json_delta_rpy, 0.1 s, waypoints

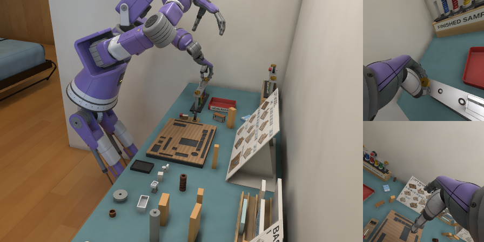R 462 -26 1304, 0 0 -100, 100 0 0, 96, tips 15 -12 123, 21 106 124, 4 106 125, -13 107 122. L 397 450 918, -1 0 -100, -64 -77 1, 24, tips 16 -27 124, 24 -65 124, 6 -65 124, -10 -40 63. Base. Camera 676 -1297 1552, -20 86 -47, 96 26 6

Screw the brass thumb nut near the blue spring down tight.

{"right": {"position": {"x": 0.0, "y": 0.4, "z": 0.5}, "rotation": {"roll": -0.1, "pitch": 0.0, "yaw": -0.1}}, "left": {"position": {"x": -0.1, "y": 0.5, "z": 0.9}, "rotation": {"roll": -0.2, "pitch": -0.5, "yaw": -34.0}, "grip": 0.08, "thumb": {"thumb_x": 2.3, "thumb_y": -34.4, "thumb_z": -14.1}, "index": {"index_x": -2.9, "index_y": 16.0, "index_z": -6.0}, "middle": {"middle_x": -0.1, "middle_y": 15.2, "middle_z": -7.1}, "ring": {"ring_x": 0.0, "ring_y": 0.0, "ring_z": -4.1}}, "base": {"forward": -0.1, "left": 0.1, "turn_left": 0.0}}
